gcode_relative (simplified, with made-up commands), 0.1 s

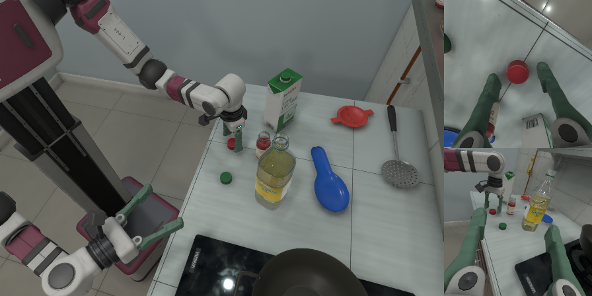R 505 -14 190, 18 98 -9, 98 -18 0, 96. L 457 320 32, 1 0 -100, -89 46 -1, 61. Camera 782 -128 742, -38 46 -81, 81 58 -5

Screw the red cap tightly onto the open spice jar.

T2 G91 G1 X0.3 Y-0.1 Z-3.7 A0.0 B0.3 C0.0 S20.8
